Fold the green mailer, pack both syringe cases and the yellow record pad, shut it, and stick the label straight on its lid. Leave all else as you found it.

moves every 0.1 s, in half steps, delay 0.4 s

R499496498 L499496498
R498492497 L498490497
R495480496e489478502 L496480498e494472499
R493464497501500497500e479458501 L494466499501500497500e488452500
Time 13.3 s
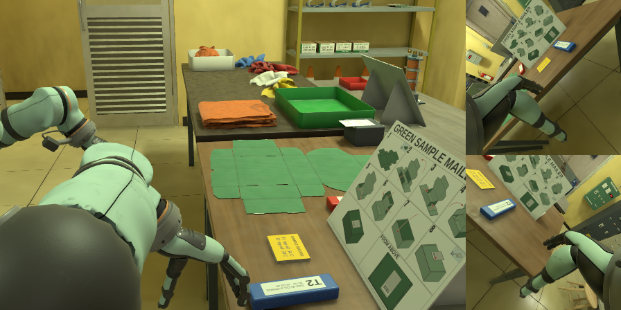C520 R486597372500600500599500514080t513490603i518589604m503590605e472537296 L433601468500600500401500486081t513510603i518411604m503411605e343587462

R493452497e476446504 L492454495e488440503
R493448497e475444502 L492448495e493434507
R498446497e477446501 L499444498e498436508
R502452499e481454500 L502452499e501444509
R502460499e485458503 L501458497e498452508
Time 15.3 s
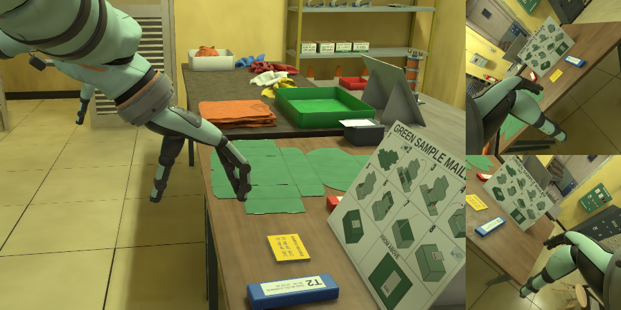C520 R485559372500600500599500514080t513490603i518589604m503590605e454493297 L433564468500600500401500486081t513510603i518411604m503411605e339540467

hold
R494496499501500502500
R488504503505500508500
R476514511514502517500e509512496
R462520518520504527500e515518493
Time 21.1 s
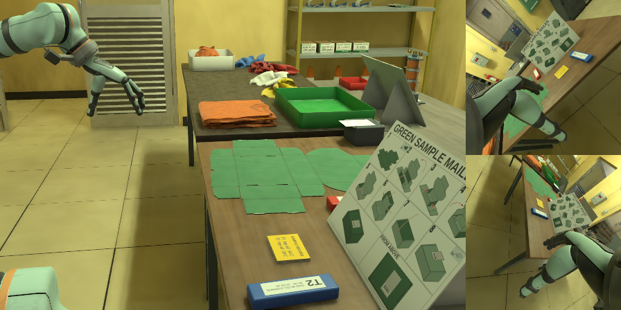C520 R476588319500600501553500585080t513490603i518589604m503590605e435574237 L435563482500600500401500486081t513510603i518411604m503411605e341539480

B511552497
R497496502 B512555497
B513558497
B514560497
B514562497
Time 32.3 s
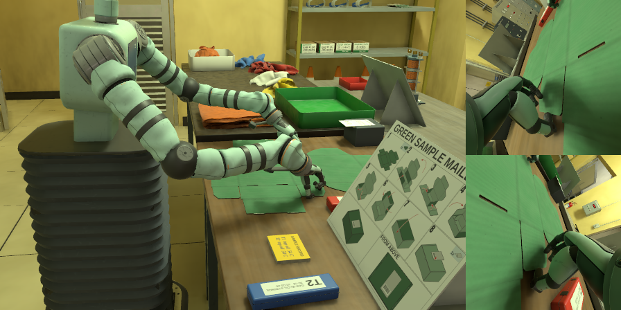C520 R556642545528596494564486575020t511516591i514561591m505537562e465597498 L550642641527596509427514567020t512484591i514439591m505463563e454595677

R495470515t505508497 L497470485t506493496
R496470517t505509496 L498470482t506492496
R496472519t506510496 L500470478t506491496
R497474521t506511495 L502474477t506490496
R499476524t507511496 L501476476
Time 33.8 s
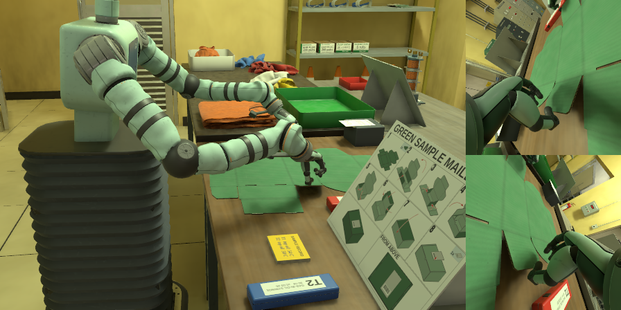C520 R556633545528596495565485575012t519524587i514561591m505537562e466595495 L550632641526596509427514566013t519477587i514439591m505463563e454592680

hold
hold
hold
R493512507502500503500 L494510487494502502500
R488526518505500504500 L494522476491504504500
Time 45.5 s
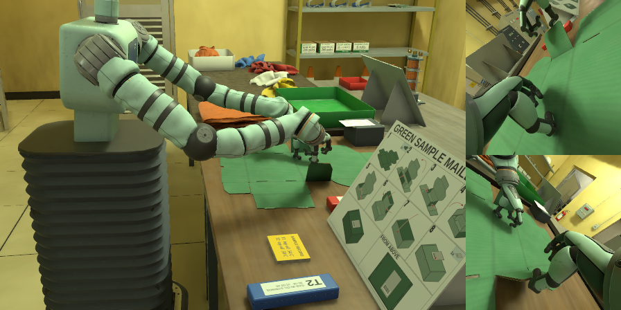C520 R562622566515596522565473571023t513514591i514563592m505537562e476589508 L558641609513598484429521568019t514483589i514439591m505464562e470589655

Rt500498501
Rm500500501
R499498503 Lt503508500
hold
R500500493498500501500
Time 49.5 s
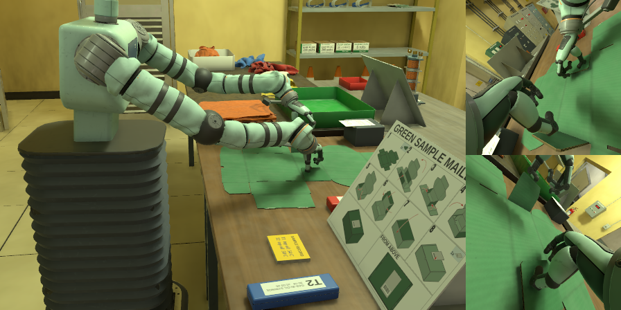C520 R562639589513598515564480574018t513518589i514561592m505536563e480587530 L558621626516598485428522566019t514483591i514439591m505464562e467584671

hold
hold
Rt503497504
hold
L502502499
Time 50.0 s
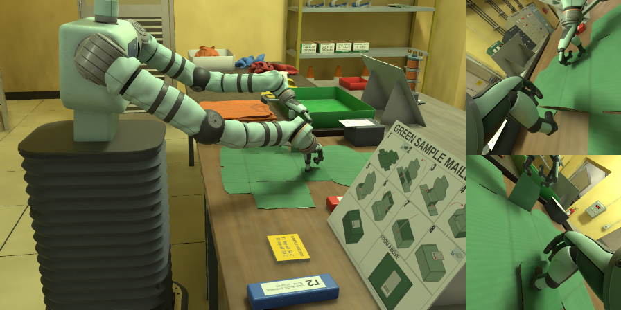C520 R562639589513598515565480574018t513518590i514561592m505536563e480587530 L558622637516598485428522566018t514482591i514439591m505464562e465584675

hold
Rt503496504
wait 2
L504506499503498501500
L508516497
L506520494503500501500
L502518492
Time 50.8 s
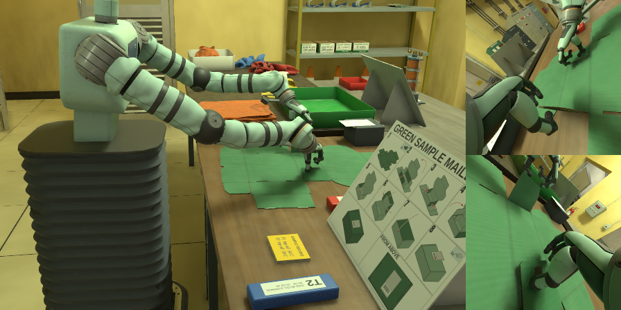C520 R562639589513598515565480574018t513518590i514561592m505536563e480587530 L558623636516598485428522566018t514482591i514439591m505464562e465584675

L502508484
L503498475
L502496463
L502496456m500499502
L503498453
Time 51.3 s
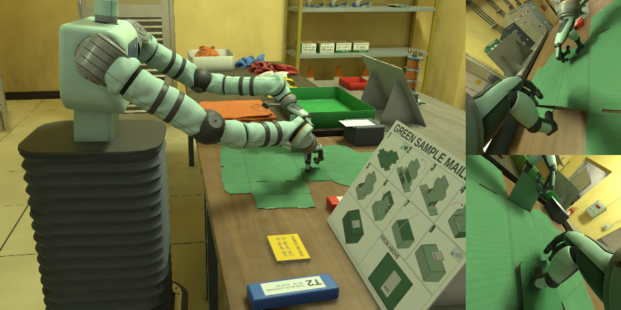C520 R562639589513598515564480574018t514518591i514561592m505536563e480587530 L559627635515598487428520566018t514482591i514439591m505464562e466585672

L503502453
Rt503495504 L504512455
L503522457m500500499
L501528466
L500532471
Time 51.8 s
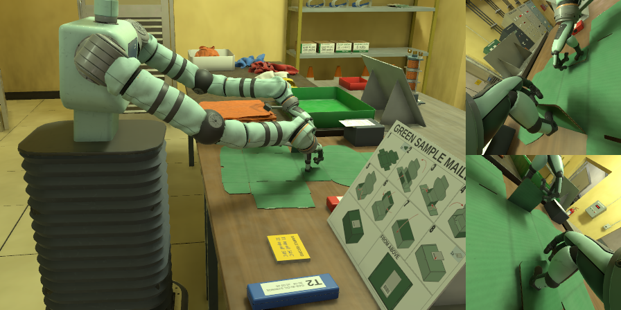C520 R562639589513598515564480574018t514518591i514561592m505536563e480587530 L560626625515598487428520566019t514483591i514439591m505463563e468585668

L500532478
L500532486
Rt504495503 L501530490
L500526493
L499514496
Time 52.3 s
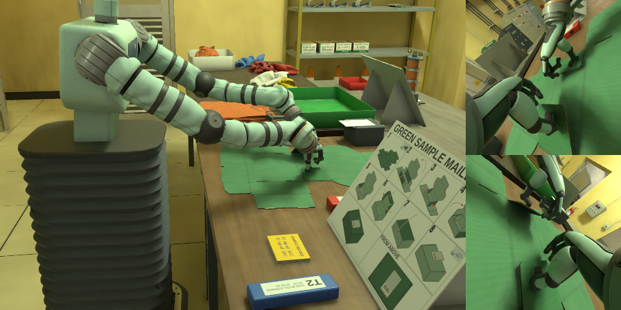C520 R562639589513598515565480574018t514518591i514561592m505536563e480587530 L560633614515598487428520566019t514483591i514439591m505463562e470587660

L499510498t501500500
Lt501500501
hold
hold
R500474481 L500468519t502501503
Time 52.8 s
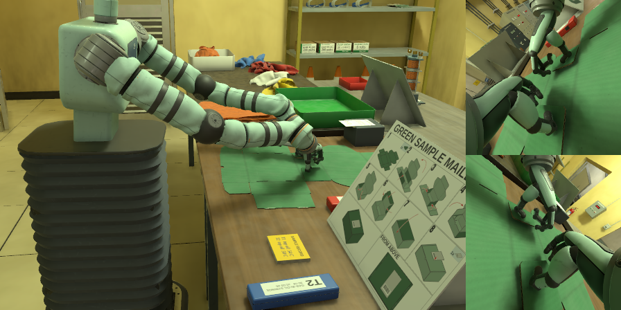C520 R562639589513598515564480574018t513518590i514561592m505536563e480586530 L560639612515598487428520566018t513482589i514439591m505463562e470588655

R500436460 L498430544
R499424436 L490422566t501501502
R494434418t498502499 L481434577499498498500t500501500
R485440429t497504498 L461442557497494499500t499500499
R477446450t497504497 L435454528495490503500
R483466473 L406478492494482509500
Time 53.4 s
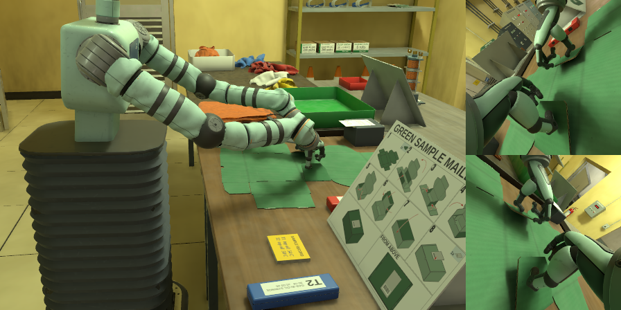C520 R562633585513598515565480574022t517514593i514561592m505536563e480588523 L561633616515598487427520566018t515482591i514439591m505463562e469587662

L385500463492474513500
R499496498500502500500 L376510452489470512500
R493498504498500501500 L374512449489470512500
R470506534493496507500 L374512449492472513500
R445512567486492511500 L377514451490474511500
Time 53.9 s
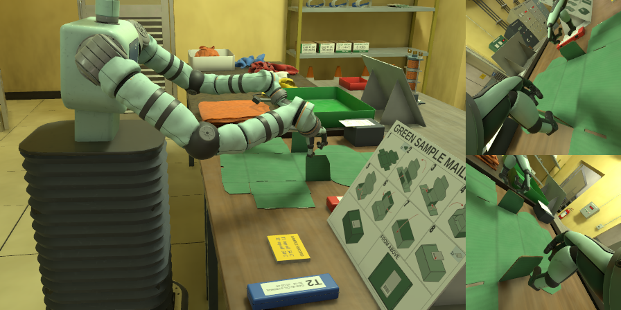C520 R560619570514598515565479573019t515517591i514561592m505536563e477588508 L550620628515598486423521560019t514482591i514439591m505463562e458589680

R434514581484492513500 L399522458493482507500
R435518583484492513500 L420534466
R449530569486492511500 L430540467
R464540552491494508500 L433540467
R481550536 L434540469
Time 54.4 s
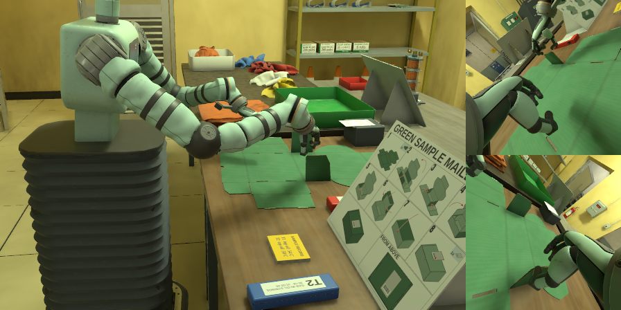C520 R553621577509599510563487576018t514517590i514561592m505536563e477589511 L513624613509598480407516533019t514482590i514439591m505463562e436603681

R491554523498500501500 L439536468
R495534510 L461522480
hold
hold
hold
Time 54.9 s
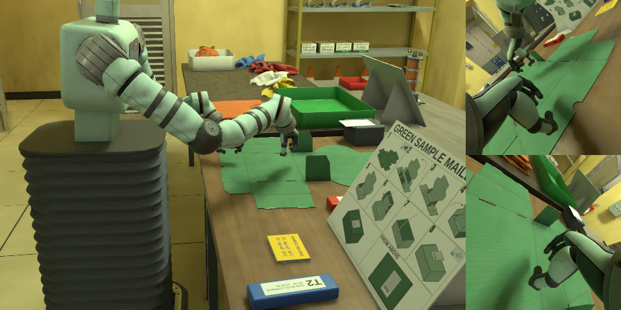C520 R541629593500600500560500580018t514517590i514561592m505536563e477591522 L495634605509597479406515530019t514482590i514439591m505463562e420612676

R499498498
L497498499
hold
L497496499
L497496499
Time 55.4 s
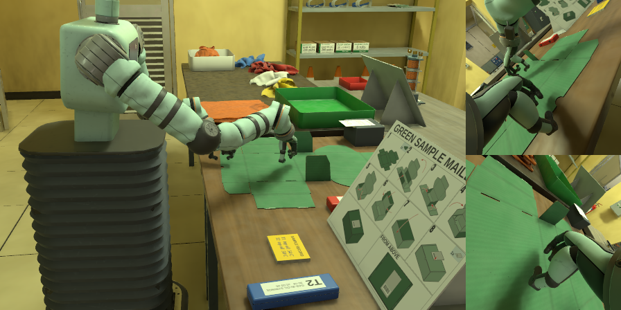C520 R541636595500600500560500580019t514517590i514561592m505536563e476592525 L488638602508597479406514530019t514482590i514439591m505463562e415613674

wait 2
Rt500500501i500501501
Rt500496507i500507508m500501509
Rt501486513i501517513m499511528
Rt500477512i502521511m498537540
Rt500477506i504517505m499549532
Rt498485501m500538515
Ri502505499m500521501
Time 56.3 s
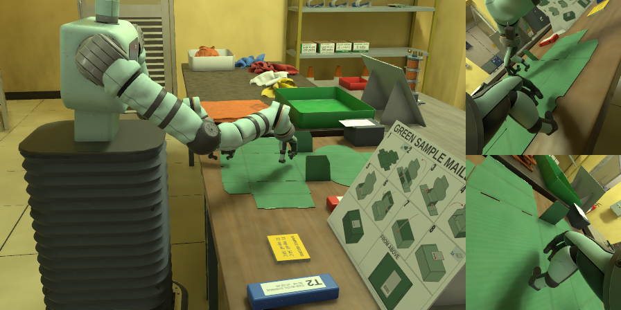C520 R541636595500600500560500580023t514515594i513566597m505536568e476592525 L488638602508597479406514530019t514482590i514439591m505463562e415613674

Rt499497499i501503499m500510499
hold
hold
hold
hold
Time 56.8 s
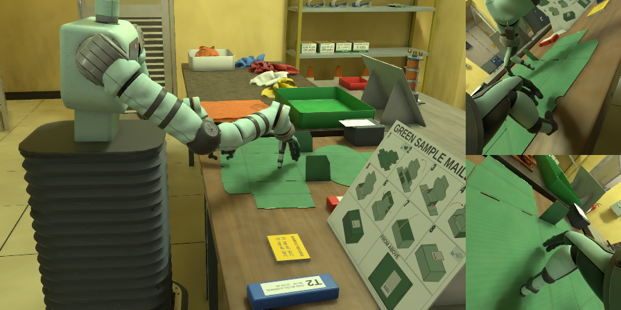C520 R541636595500600500560500580080t513490604i517587605m504584605e476592525 L488638602508597479406514530019t514482590i514439591m505463562e415613674

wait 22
R500496500t500511501i500490501m500493500 L499508498
R502496499t500517501i500484501m500488500 L500518500
R502498499i500485501m500487500 L500522500
R503498501t500507500i500494500m500489500 L502520499
R503498501t500503500i500497500m500494500 L507510500
R502498499t500504500i500498500m500500501 L514506503
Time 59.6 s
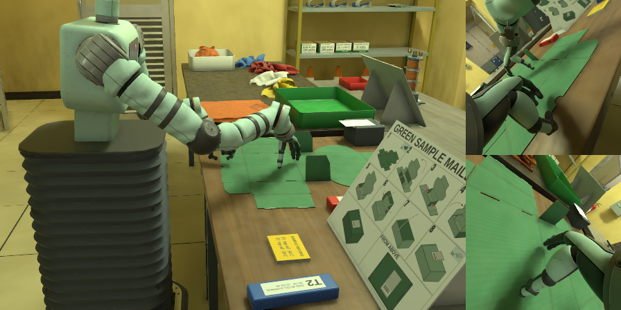C520 R541636595500600500560500580080t513492603i518587604m503588605e477591525 L488639602508597479406514530019t514482590i514439591m505463562e415613674

R504500499t500501500i500499500m500498500 L520504501
R506500501 L522504500t498501502
R504498499m500498500 L520504501
R502498499 L516504502t497501502
R502508499 L510506501t497501502
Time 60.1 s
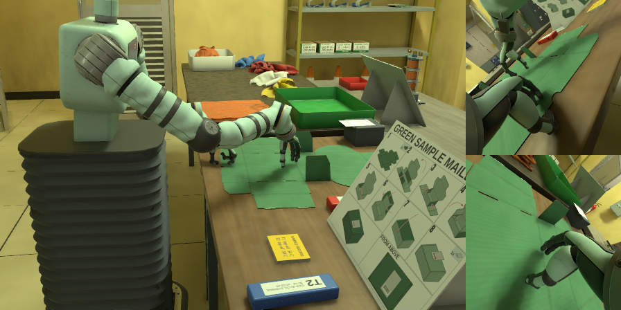C520 R542636595500600500560500580054t513506604i517572605m504574605e477591526 L489642602508597479406514530018t515482589i514439591m505463562e416613674

R500518500
R500522500 Lt496501502
R501524497 L503506501
R499524496 L508506502
Rt499500501 L512506504t496501502
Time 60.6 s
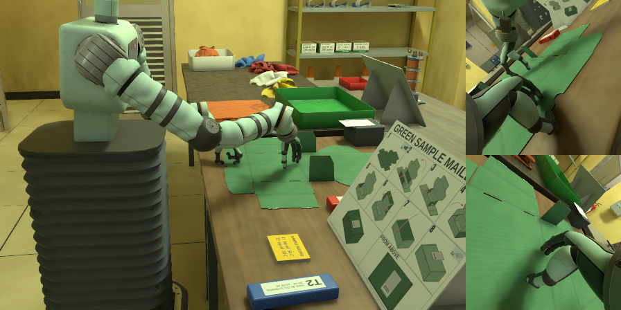C520 R543637596500600500560500580052t513507604i517572605m504572605e477590527 L494642602508597479406514530019t515482590i514439591m505463562e419613674

R501524497m500501501 L512500504t496500502
L509494503
L508488502
Ri501501501 L507484503t496497499
Rm500503501 L506486501t497495498
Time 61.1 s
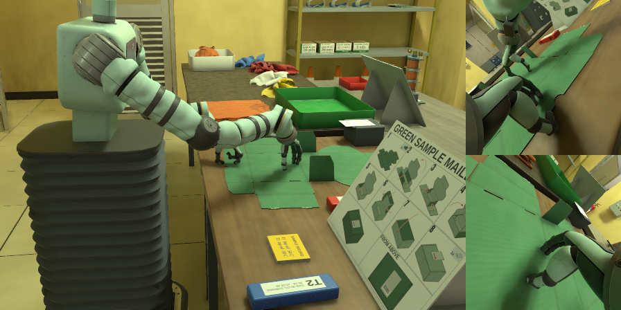C520 R543639596501600500560499580052t513507604i517572605m503572605e477590528 L494642602508597479406514530019t515483591i514439591m505463562e420613674

Rt499501500 L503492501
Ri501502500 L498498501t499494497
Ri501503500m500503501 L491502501t500494497
Rt499501501m500504501 L486502500
L486504500t502499499
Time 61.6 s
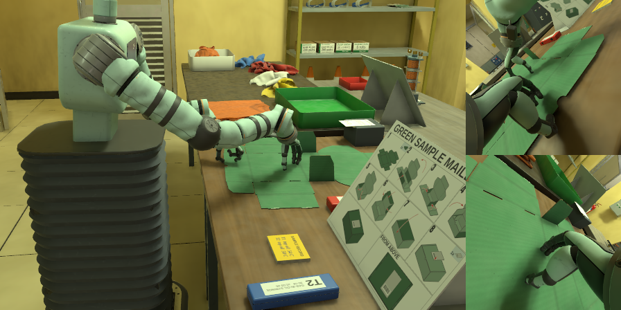C520 R543639596500600500560500580052t513506605i517571605m503571605e477590528 L494640602508597479406514530022t512486593i514439591m505463562e421613673

Rt498502501 L494510499t502502500
Ri501503500 L503516501t502502501
Rm500505501 L512510500t501502501
Rt499501500i500499500m500501501 L517502501
Rt500506500i500495500m500498500 L520504501
